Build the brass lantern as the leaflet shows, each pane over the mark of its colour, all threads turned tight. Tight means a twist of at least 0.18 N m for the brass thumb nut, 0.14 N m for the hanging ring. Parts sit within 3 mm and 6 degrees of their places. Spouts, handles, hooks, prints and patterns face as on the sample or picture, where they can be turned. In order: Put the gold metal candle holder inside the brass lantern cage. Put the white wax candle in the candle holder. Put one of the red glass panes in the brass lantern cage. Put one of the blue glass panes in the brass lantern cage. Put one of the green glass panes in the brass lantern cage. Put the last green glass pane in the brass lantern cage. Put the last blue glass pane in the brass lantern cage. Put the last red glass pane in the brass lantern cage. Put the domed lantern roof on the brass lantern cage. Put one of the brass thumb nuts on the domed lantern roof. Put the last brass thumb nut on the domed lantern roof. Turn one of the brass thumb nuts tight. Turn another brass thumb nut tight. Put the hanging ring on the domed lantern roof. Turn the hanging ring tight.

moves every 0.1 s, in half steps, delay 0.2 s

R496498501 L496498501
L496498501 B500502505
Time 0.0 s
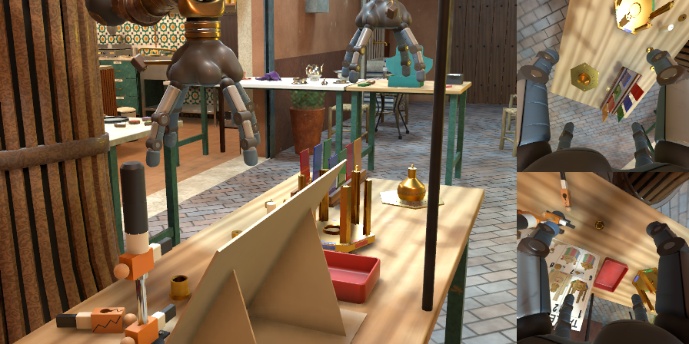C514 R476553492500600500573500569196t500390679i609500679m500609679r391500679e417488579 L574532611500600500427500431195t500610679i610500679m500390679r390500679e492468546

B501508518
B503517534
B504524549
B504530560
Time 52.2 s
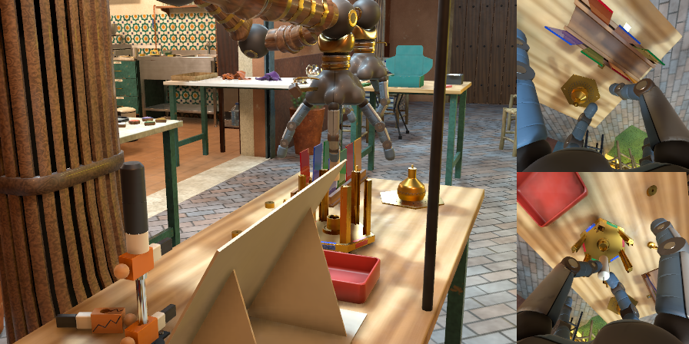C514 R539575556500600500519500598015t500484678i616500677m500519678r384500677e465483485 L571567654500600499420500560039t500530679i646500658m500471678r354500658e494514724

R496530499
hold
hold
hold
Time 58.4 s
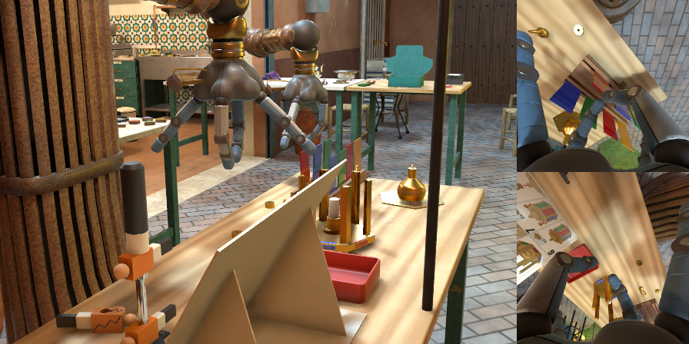C514 R480561507501600500519500598035t500473679i646500657m500527679r354500658e401470441 L529580646500600500410500543013t500517678i645500659m500484677r355500659e478512737

R399498418 Li502500498
R399500420
R401500421
R405500421
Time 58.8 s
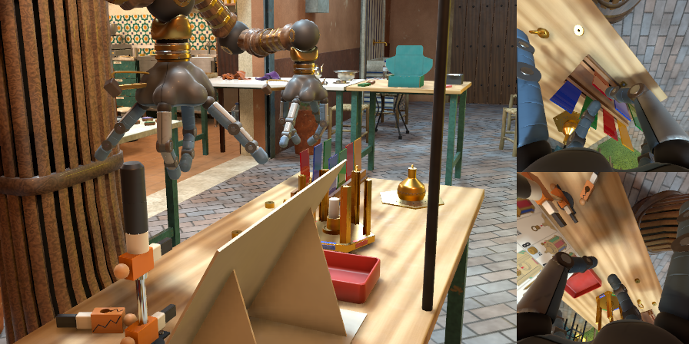C514 R458561489501600500519500598035t500473679i646500657m500527679r354500658e371463439 L529580646500600500410500543020t500520679i644500659m500480678r354500658e478512737

R410500426e393456519
R427500444
R450498462
R475500481
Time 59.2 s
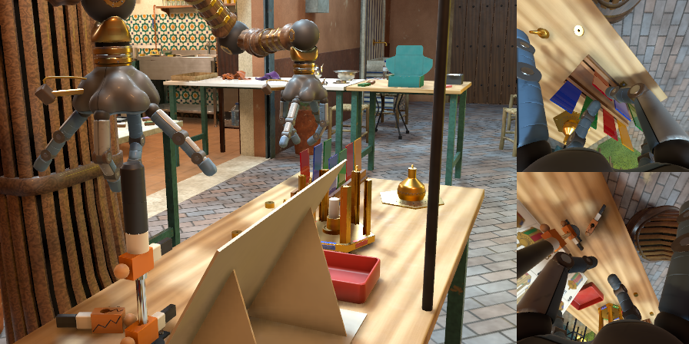C514 R439561473501600500519500598035t500473679i646500657m500527679r354500658e346454443 L529580646500600500410500543020t500520679i644500659m500480678r354500658e478512737

hold
R500498500
hold
hold
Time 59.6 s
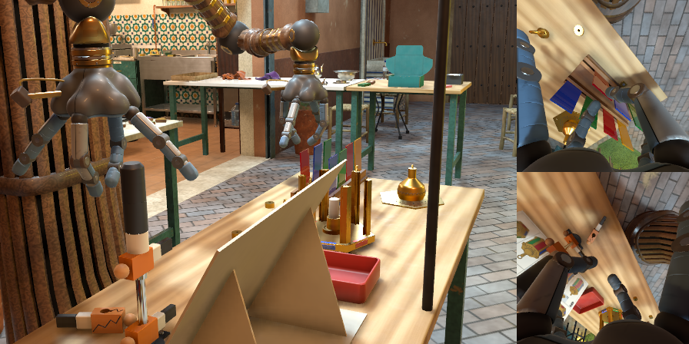C514 R436561471500600500519500598035t500473679i646500657m500527679r354500658e343453444 L529580646500600501410500543020t500520679i644500659m500480678r354500658e478512737

hold
R499500504
hold
hold
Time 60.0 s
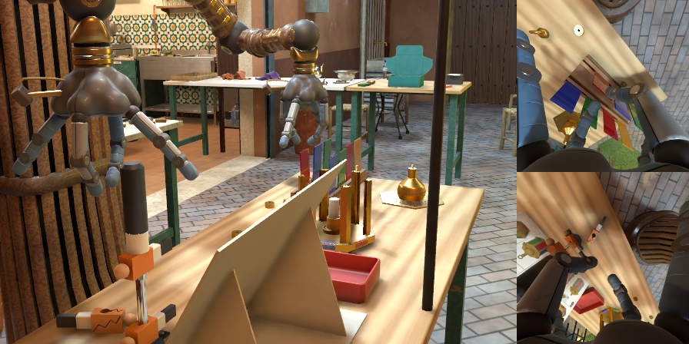C514 R436561471500600500519500598035t500473679i646500657m500527679r354500658e343453444 L529580646500600500410500543020t500520679i644500659m500480678r354500658e478512737

R500498502
hold
hold
L500520502t500495500i502500498m500504500
L500538502
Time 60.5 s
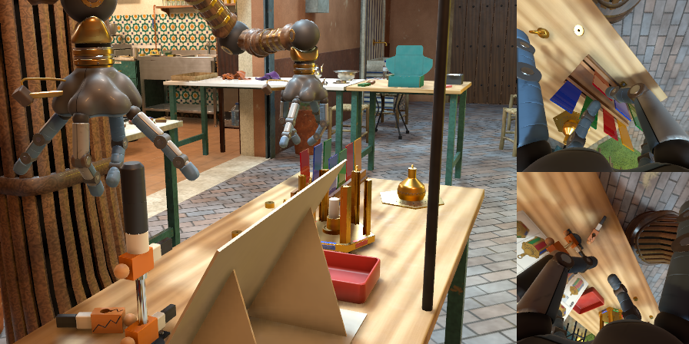C514 R436561471500600500519500598035t500473679i646500657m500527679r354500658e343453444 L529580646500600501410500543020t500520679i644500659m500480678r354500658e478512737

L500540502t500495500m500505500
L500530502t500495500m500505500
L500516502t500495500m500505500
Lt500495500m500505500
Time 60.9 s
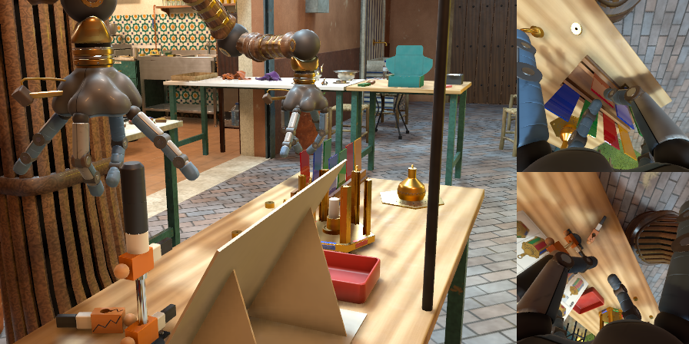C514 R436561471500600500519500598035t500473679i646500657m500527679r354500658e343453444 L529588646500600501410499543007t500513679i643500660m500486679r354500658e477514736

Lt500495500m500505500
Lt500495500m500506500
Lt500495497i502500498m500508495
L498494502t500487490i499500501m500522484r504500503
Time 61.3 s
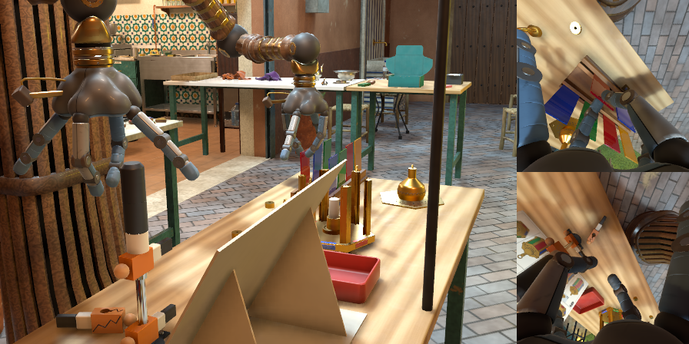C514 R436561471500600500519500598035t500473679i646500657m500527679r354500658e343453444 L529588646500600500410500543001t500509680i643500660m500489680r354500658e477514736

L498466502t500478483i495500504m500532474r507500506
L500430498500502500500t500477482i492500506m500533473r508500506
L501400482500506500500t500477484i492500506m500533475r508500506
L505386462502510498500i492500506r508500506
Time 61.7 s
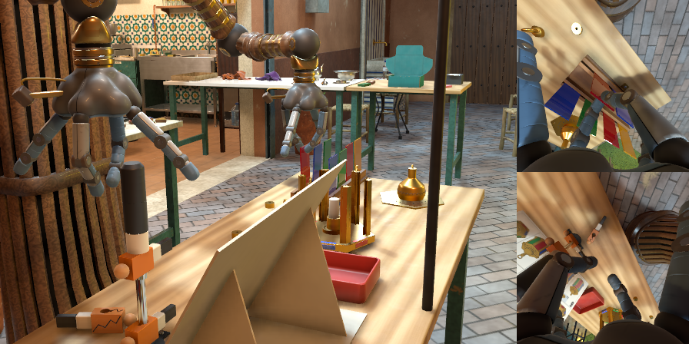C514 R436561471500600500519500598035t500473679i646500657m500527679r354500658e343453444 L529578646500600501410500544000t500508678i636500666m500491678r362500664e478512737

L510394435502512498500i492500505r508500505e594474454
L514408411502512500500i493500504r508500505e611478429
L517426395502512500500i496500503r508500505e614482409
L519442388502512498500i494500503r508500505e612478399
